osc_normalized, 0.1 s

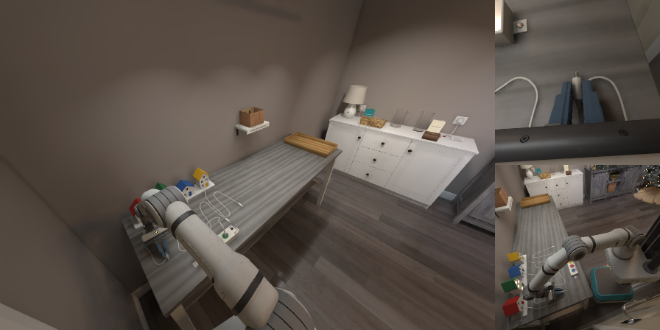R 538 244 802, -67 -16 -72, -21 98 -2, 11. Base. Camera 4 109 1551, 74 -39 -55, -47 -88 0

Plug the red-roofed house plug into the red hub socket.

[-0.010, -0.030, 0.069, -0.003, -0.093, 0.049, 1.00, 0.000, 0.000, 0.000]
